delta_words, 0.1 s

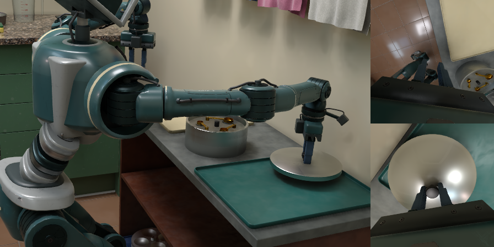R 396 625 1458, 0 100 0, -10 0 -100, 29. L -135 471 1796, 1 100 0, 99 -1 -12, 27. Base. Camera 1441, 2 35 94, 100 -6 0

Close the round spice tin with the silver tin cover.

R left 16 up 47 away 12 close 28 L right 0
